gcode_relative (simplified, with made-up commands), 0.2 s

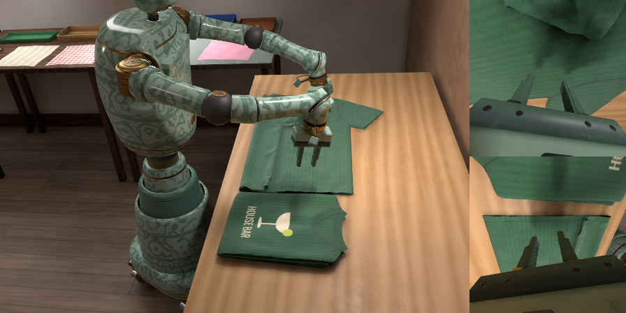R 583 -269 113, -18 0 -98, -95 -27 17, 36. L 635 150 54, 19 -9 -98, 43 90 0, 51. Base. Camera 653 -1519 993, -19 81 -56, 98 17 -10

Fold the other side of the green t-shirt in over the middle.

M100 (base) 18.6 0.0 0.0
